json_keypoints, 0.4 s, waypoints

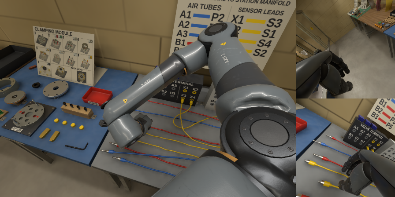R 382 -180 75, 9 6 -99, 44 -90 -1, 23, tips 17 27 123, 25 66 124, 6 66 125, -13 40 67. L 246 524 510, 0 1 -100, -68 -73 -1, 22, tips 16 -28 124, 25 -66 124, 6 -66 124, -13 -40 66. Base. Head -35 48. Camera 115 -45 613, 55 -38 -74, -57 -82 0
{"right": {"points": [371.4, -187.4, 194.4, 372.7, -161.2, 75.4, 391.5, -199.6, 74.8], "thumb": [17.1, 27.1, 123.4], "index": [25.3, 66.1, 124.4], "middle": [5.6, 66.4, 124.6], "ring": [-13.1, 40.5, 67.0]}, "left": {"points": [245.9, 522.1, 629.7, 232.1, 508.3, 509.4, 260.7, 538.9, 509.9], "thumb": [16.3, -27.7, 123.6], "index": [25.3, -66.1, 124.4], "middle": [5.6, -66.2, 124.5], "ring": [-13.1, -40.2, 66.3]}, "base": [0.0, 0.0, 0.000], "head": [-0.610, 0.839]}

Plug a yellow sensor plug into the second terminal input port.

{"right": {"points": [376.7, -145.5, 163.7, 370.5, -123.1, 44.0, 399.0, -155.4, 44.3], "thumb": [17.0, 27.2, 123.4], "index": [25.3, 66.4, 124.2], "ring": [-13.2, 40.5, 67.1]}, "left": {"points": [245.9, 522.2, 629.9, 231.9, 508.4, 509.7, 260.8, 539.1, 510.2], "thumb": [16.4, -27.5, 123.6], "index": [24.8, -66.3, 124.5], "middle": [5.6, -65.9, 124.6], "ring": [-13.1, -39.9, 65.5]}}
